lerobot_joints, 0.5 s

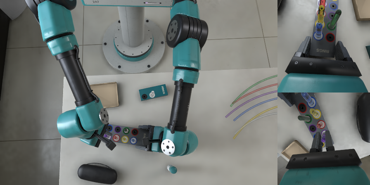R joints -12 64 58 1 49 -60, 818 -55 73, 15 39 -91, 93 -36 0, 13. L joints -1 77 32 33 78 76, 819 86 23, -9 -79 -61, -99 12 -1, 70. Camera 853 83 913, -24 -2 -97, -3 100 -1
{"right_j1.pos": -11.8, "right_j2.pos": 63.9, "right_j3.pos": 58.2, "right_j4.pos": 1.5, "right_j5.pos": 49.0, "right_j6.pos": -59.7, "right_grip.pos": 14, "left_j1.pos": -0.8, "left_j2.pos": 77.3, "left_j3.pos": 32.2, "left_j4.pos": 33.2, "left_j5.pos": 78.3, "left_j6.pos": 75.6, "left_grip.pos": 74}

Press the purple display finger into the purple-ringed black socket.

{"right_j1.pos": -14.7, "right_j2.pos": 61.0, "right_j3.pos": 67.0, "right_j4.pos": 1.9, "right_j5.pos": 41.4, "right_j6.pos": -57.5, "right_grip.pos": 0, "left_j1.pos": -0.7, "left_j2.pos": 77.8, "left_j3.pos": 32.3, "left_j4.pos": 33.1, "left_j5.pos": 77.7, "left_j6.pos": 75.2, "left_grip.pos": 59}
